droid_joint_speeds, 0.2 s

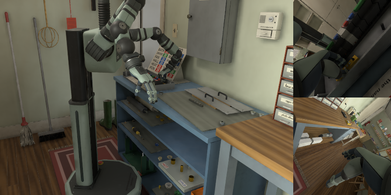R joints 140 5 -78 121 -49 3 -4, 343 -537 248, 0 0 -100, 77 -64 0, 81, tips 13 -10 103, 18 89 104, 3 90 105, -11 90 102. L joints 102 39 15 63 63 -67 128, 363 445 25, -3 -2 -100, 87 49 -3, 9, tips 12 -25 105, 20 -47 105, 5 -47 105, -8 -36 47. Torso joints 755. Base. Camera 438 -1436 566, -9 94 -33, 99 10 1

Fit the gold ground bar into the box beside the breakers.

[0.00, 0.00, 0.00, 0.00, 0.00, 0.00, 0.00, 0.00, 0.000, 0.000, 0.000, 0.000, 0.000, 0.000, 0.000, 0.000, 0.000, 0.000, 0.000, 0.000, -0.06, 0.00, 0.03, -0.03, -0.03, 0.02, 0.02, 0.99, 0.000, 0.000, 0.000, 0.000, 0.000, 0.000, 0.000, 0.000, 0.000, 0.000, 0.000, 0.000, 0.000, 0.000, 0.000, 0.00]
